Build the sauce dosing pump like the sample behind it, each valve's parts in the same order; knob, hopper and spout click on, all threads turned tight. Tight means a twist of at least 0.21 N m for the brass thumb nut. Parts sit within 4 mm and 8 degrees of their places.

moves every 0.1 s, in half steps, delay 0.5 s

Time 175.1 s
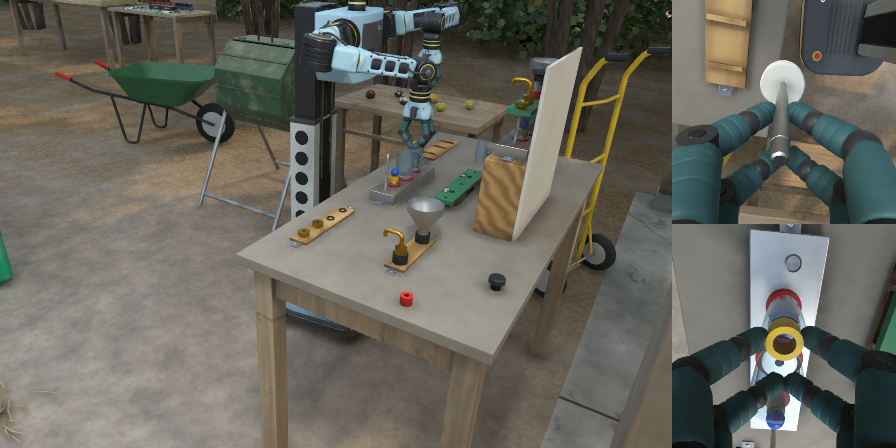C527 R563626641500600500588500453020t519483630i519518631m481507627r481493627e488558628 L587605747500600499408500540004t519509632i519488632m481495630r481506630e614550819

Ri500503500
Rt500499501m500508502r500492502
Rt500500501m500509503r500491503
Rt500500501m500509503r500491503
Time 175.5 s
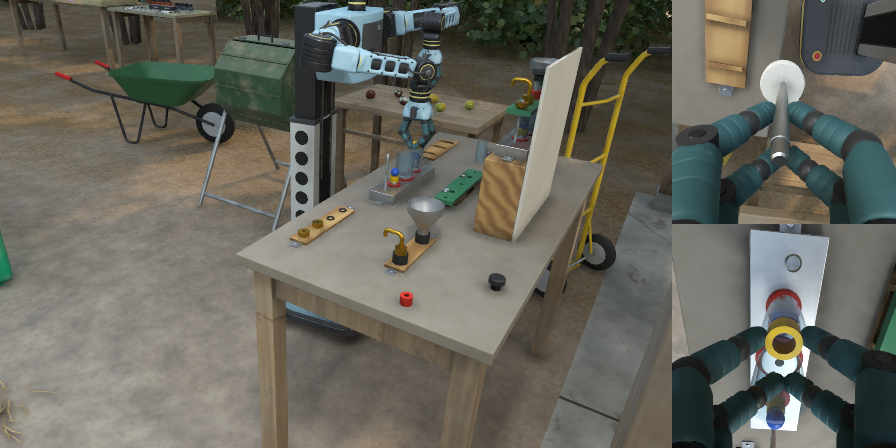C527 R563626641500600500588500453022t519481631i519519631m481507627r481493627e488558628 L587605747500600500408500540004t519509632i519488632m481495630r481506630e614550819

Rt500499500m500507502r500493502
hold
hold
hold
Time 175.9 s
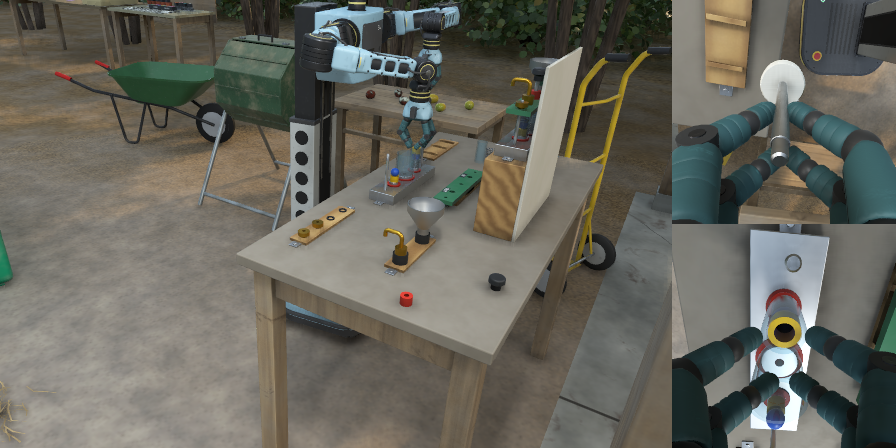C527 R563626641500600500588500453029t519478630i519523631m481513628r481488628e488558628 L587605747500600499408500540004t519509632i519488632m481495630r481506630e614550819

hold
R498496502m500502500r500498500
R498482502
R501464504
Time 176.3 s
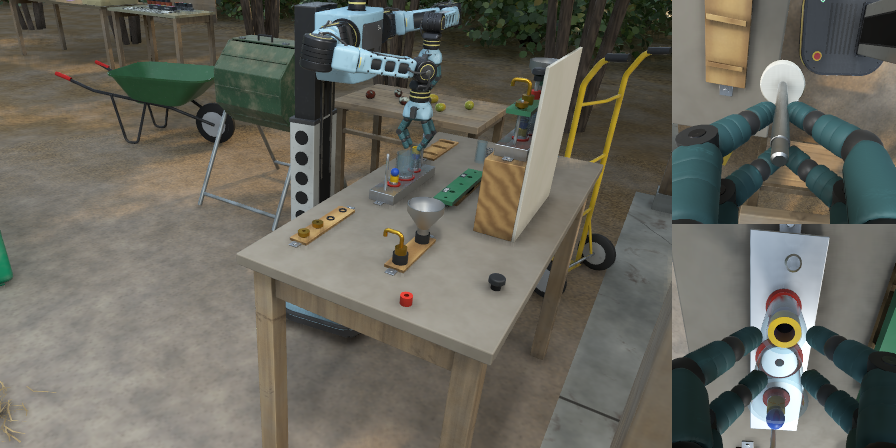C527 R563626641500600500588500453030t519477631i519523631m481522631r481478631e488558628 L587605747500600500408500540004t519509632i519488632m481495630r481506630e614550819

R513440512
R530426525498498500500
R563436550498494500500e577460496
R595458572500492500500
R618486588500490500500
R626506595500490500500
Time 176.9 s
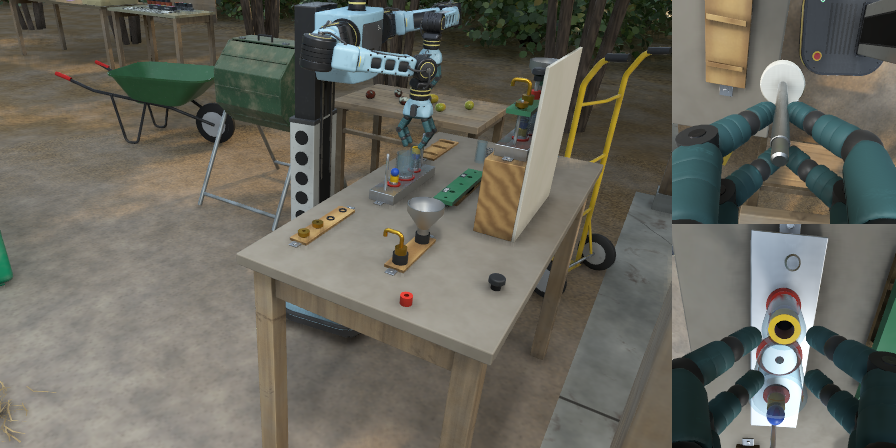C527 R563623641500600500588500453030t519477631i519523631m481524631r481476631e488558629 L587605747500600500408500540004t519509632i519488632m481495630r481506630e614550819

R628520598500490500500
R627524598502490498500e648494555
R627526598502490498500e641500569
R624526597501488496500
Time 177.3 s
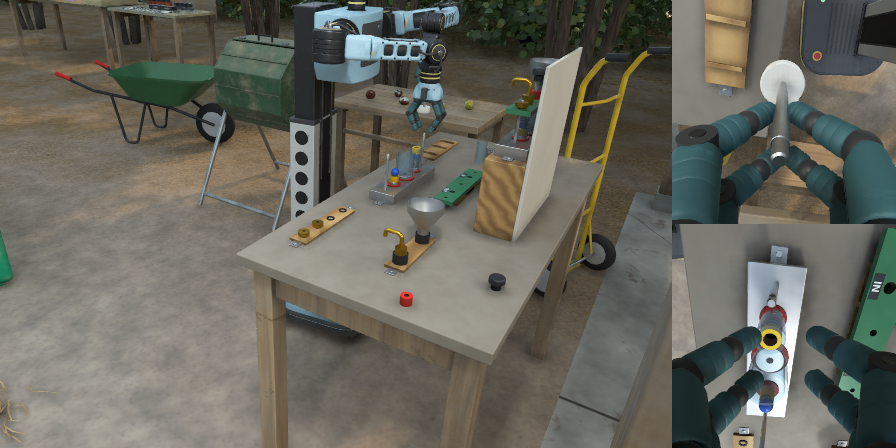C527 R572612648500600499589500455030t519477631i519523631m481524631r481476631e499552628 L586605747500600500408500540004t519509632i519488632m481495630r481506630e614550819

R619526592499490496500
R611524583499492496500
R594520570500494498500
R575516558
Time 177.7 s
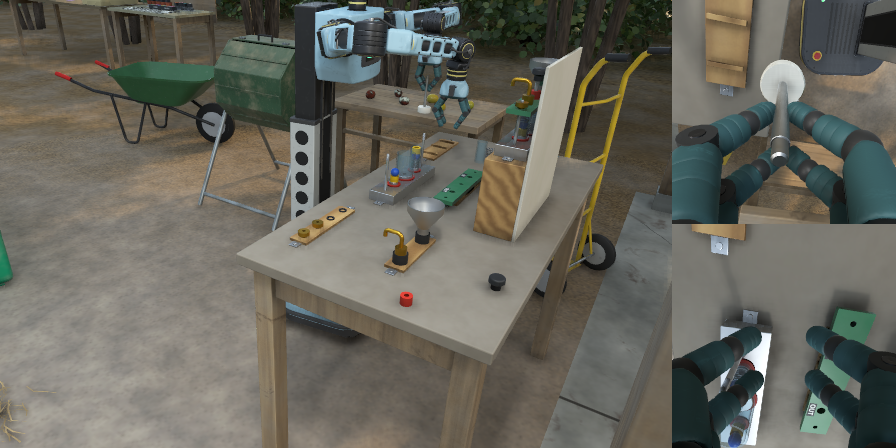C527 R595615664498600499592501461030t519477631i519523631m481524631r481476631e526549634 L587605747500600500408500540004t519509632i519488632m481495630r481506630e614550819

R551516540501496496500
R530516525
R515514511
R505512503500500498500
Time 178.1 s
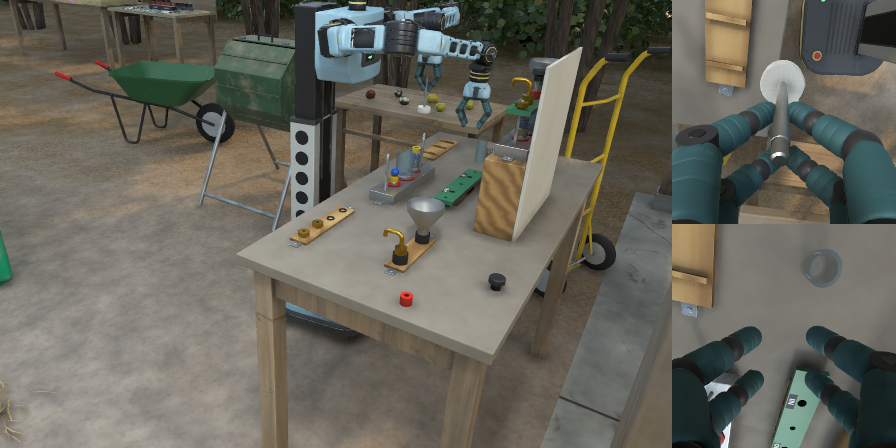C527 R616619680499600499594501466030t519477631i519523631m481524631r481476631e548551649 L587605747500600500408500540004t519509632i519488632m481495630r481506630e614550819

hold
hold
hold
hold
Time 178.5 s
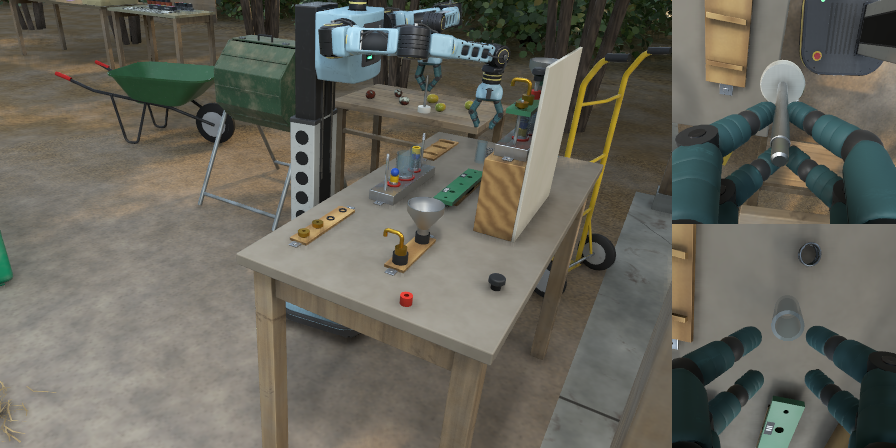C527 R628622688499600500595501468030t519477631i519523631m481524631r481476631e557555661 L587605747500600499408500540004t519509632i519488632m481495630r481506630e614550819

hold
hold
R495498497
hold
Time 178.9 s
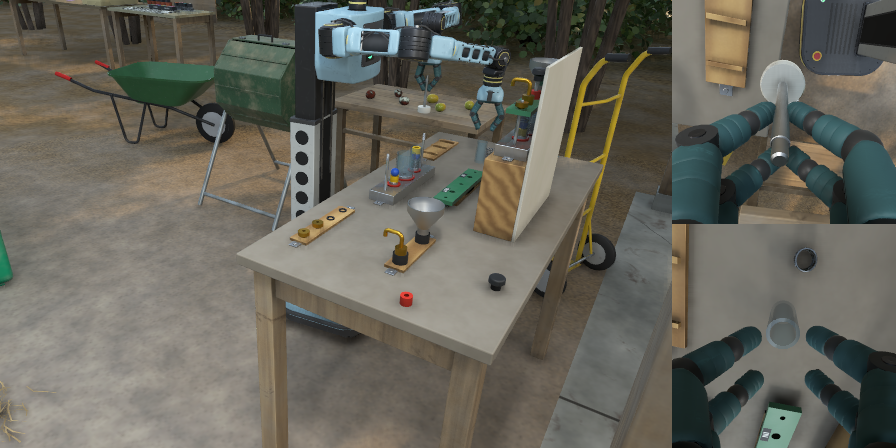C527 R629624689500600499595500468030t519477631i519523631m481524631r481476631e558556662 L587605747500600499408500540004t519509632i519488632m481495630r481506630e614550819

hold
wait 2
R496520501e503504505
R496542501
R496562499
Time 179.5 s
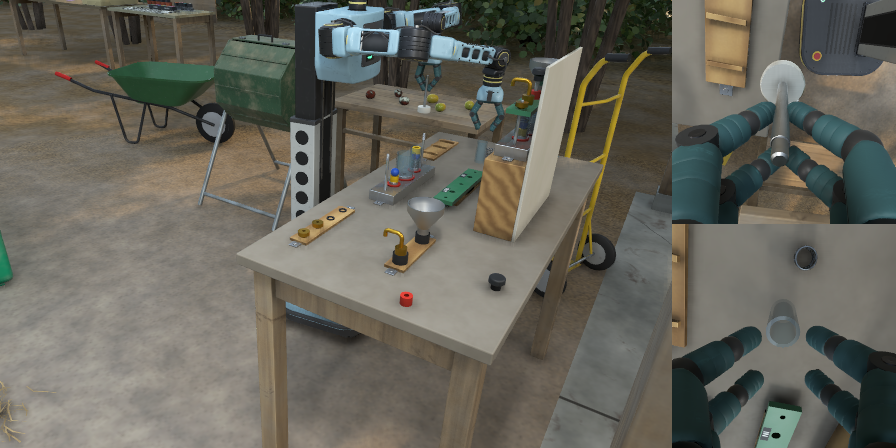C527 R628623688500600499595500468030t519477631i519523631m481524631r481476631e557556661 L587605747500600499408500540004t519509632i519488632m481495630r481506630e614550819

R498568498t500505500i500495500m500496500r500504500
R498560498
R496546501t500505500i500495500m500496500
R496528501t500505500i500495500m500496500r500504500
R496516501t500505500i500495500m500496500r500504500
